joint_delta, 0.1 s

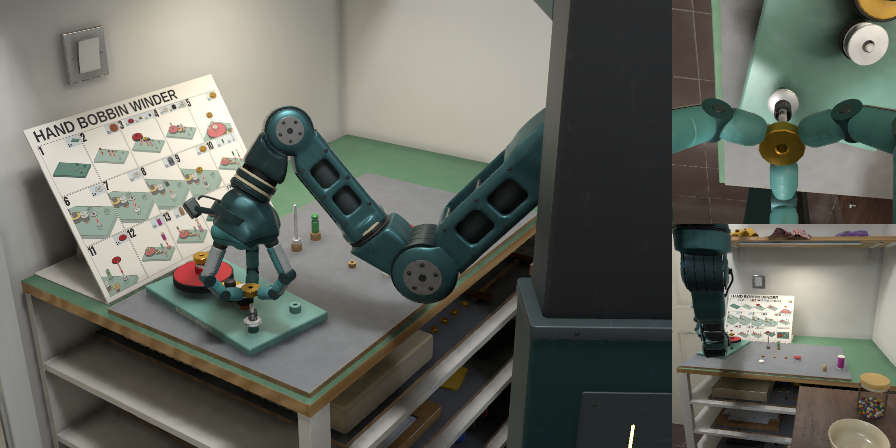R joints -81 33 108 28 -108 153, 106 458 82, 0 -1 -100, 57 -82 1, 23, tips 0 -21 135, 16 9 135, -17 10 135. Torso joints 614. Base. Camera -954 266 664, 91 6 -40, 6 -100 -2

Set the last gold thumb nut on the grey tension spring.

R502495496500507495485t500503499i495497497m505497497 B500500500
